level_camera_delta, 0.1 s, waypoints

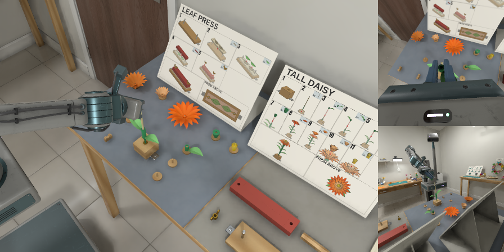R -150 724 671, 23 66 71, 95 0 -31, 12. Camera 1793, 0 78 63, 100 0 0

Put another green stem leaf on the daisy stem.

R506507520499491499496
